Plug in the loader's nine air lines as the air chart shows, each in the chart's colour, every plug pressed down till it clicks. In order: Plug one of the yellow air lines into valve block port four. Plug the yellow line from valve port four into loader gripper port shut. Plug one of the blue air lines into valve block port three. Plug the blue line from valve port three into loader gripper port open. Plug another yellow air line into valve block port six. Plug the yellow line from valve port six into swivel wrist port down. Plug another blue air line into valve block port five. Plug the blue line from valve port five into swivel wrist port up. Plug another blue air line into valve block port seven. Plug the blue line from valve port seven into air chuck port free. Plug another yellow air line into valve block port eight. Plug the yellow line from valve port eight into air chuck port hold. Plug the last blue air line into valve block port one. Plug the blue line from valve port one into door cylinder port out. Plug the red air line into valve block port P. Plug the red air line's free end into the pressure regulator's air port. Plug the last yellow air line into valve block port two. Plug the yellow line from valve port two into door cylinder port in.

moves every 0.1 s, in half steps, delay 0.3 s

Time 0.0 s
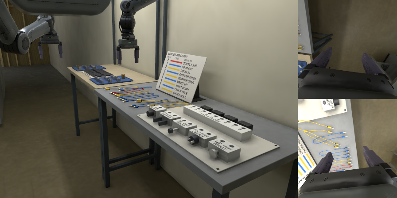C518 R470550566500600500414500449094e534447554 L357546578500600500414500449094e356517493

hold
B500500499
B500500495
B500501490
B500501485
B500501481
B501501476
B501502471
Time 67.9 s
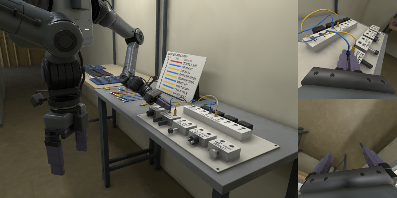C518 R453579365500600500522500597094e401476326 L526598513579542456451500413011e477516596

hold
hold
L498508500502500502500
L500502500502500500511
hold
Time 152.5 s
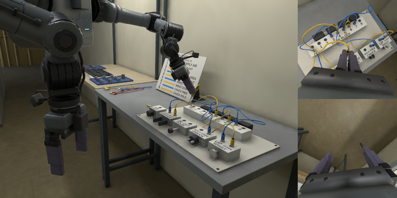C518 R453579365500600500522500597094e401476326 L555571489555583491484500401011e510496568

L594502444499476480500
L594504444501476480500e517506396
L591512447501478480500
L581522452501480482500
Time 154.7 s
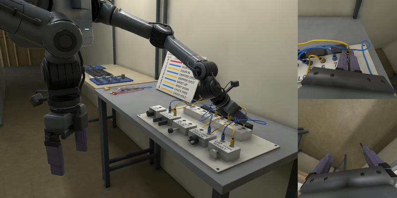C518 R453579365500600500522500597094e401476326 L601594468576564514518499402011e513510517

L500508500
L500512500
L498516500
L494524501
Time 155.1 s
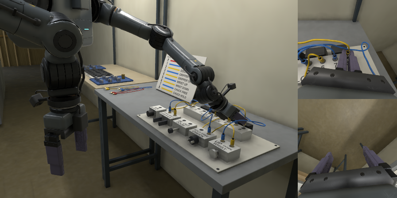C518 R453579365500600500522500597094e401476326 L601596468580557515518500402011e512512516

L492532501499502504500
L488542500499502508500
L484550501
hold
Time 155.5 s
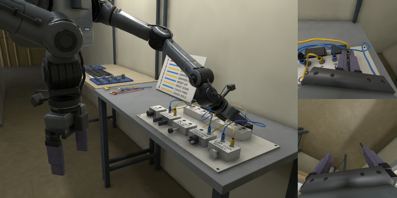C518 R454579365500600500522500597094e401476326 L602596468582555516519500402011e512513515

L480544499498504512500
hold
hold
hold
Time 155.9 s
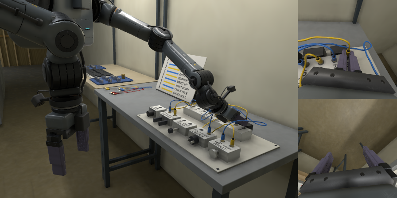C518 R454579365500600500522500597094e401476326 L602597469583554516519500402011e511514514

L484520499500502510500
L488500498499502508500
L492494499500500500500
L498490502501500492500
L500494502501500492500
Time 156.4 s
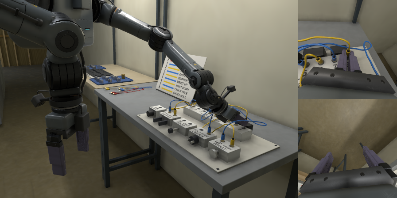C518 R454579365500600500523500597094e401476326 L601598468582556515518500402011e512514515

hold
hold
hold
hold
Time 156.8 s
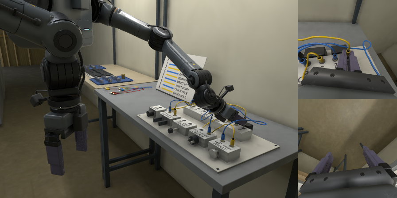C518 R453579365500600500522500597094e401476326 L601596469584553515518500402011e512513516

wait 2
L502502498498500502500
L502504498499500506500
L500508500
L500510500
L500512500
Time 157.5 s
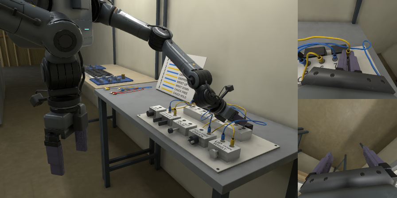C518 R453579365500600500522500597094e401476326 L601597468583554515518500402011e512513516

L498512500500500502500
hold
hold
L494514501
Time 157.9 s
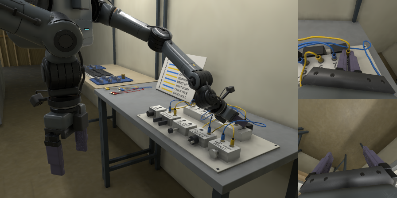C518 R453579365500600500522500597094e401476326 L601598468582555515518500402011e511514515

L492524501
L492528501501502504500
L490530502
L490526502
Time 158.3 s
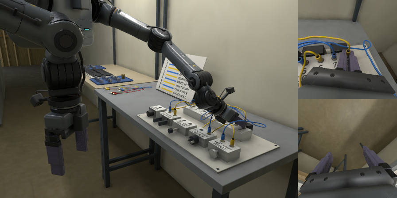C518 R453579365500600500522500597094e401476326 L601599468583554515518500402011e511515514

hold
L490522502499500508500
hold
hold
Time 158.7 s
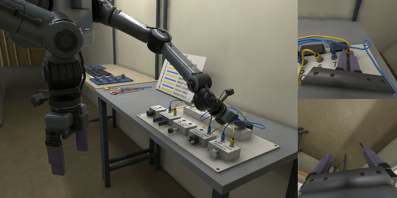C518 R454579365500600500522500597094e401476326 L601600468583554515518500402011e510516514

L494512501501500504500
L500504500500500500511
L502502500
hold
hold
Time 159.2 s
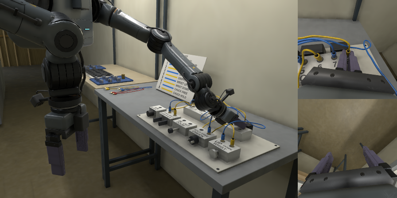C518 R453579365500600500522500597094e401476326 L601600468583554515518500402011e510516513

hold
hold
L477486498
L457468497500502500500
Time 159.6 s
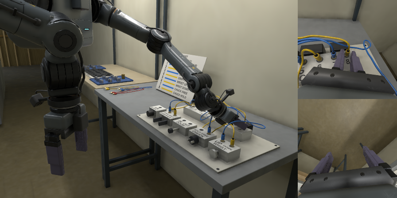C518 R453579365500600500522500597094e401476326 L601601468582555515518500402022e510516513

L453450508499508504500
L455440522500516510500e529444589
L462432541501522516500e525430605
L464432554499526520500
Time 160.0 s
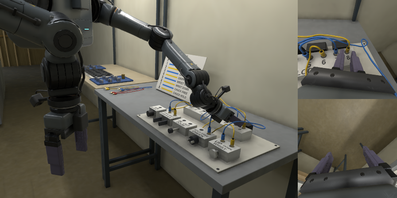C518 R453579365500600500522500597094e401476326 L593594468582556513515500401022e514511523

L471442568500530522500
L476458577501532520500
L481476584503532520500
L484488590504532522500
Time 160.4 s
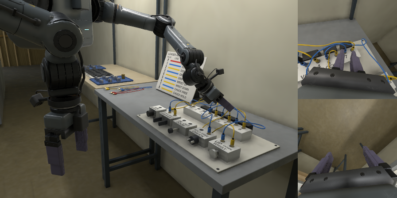C518 R453579365500600500522500597094e400476326 L586580479575566497496500400022e517495548

L481492594504532522500
L475494595506532521500
L469498594508530523500
L467500593510526525500e463474557
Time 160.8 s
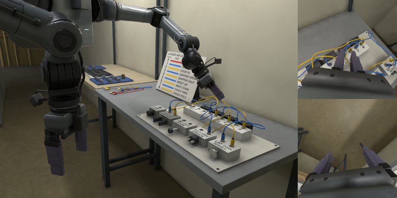C518 R453579365500600500522500597094e400476326 L581576498561577483473501404022e509486571

L459502586512524524500e470472541
L452504579514520526500
L449506571517518530500
L450508563519514529500
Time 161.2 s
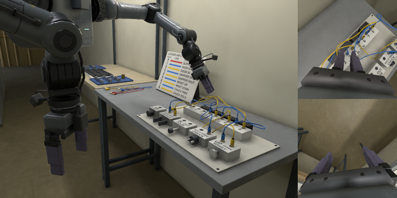C518 R453579365500600500522500597094e401476326 L574576518543588478453501412022e501480584

L448508553521510529500
L446508543521508531500
L447508537521508531500
L449510533523506531500
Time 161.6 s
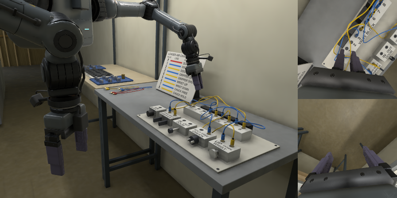C518 R453579365500600500522500597094e401476326 L562577532520597486443500418022e499477587

L450518530525504530500
L452528526525504528500
L455542522523504527500e534508450
L459554519520502525500
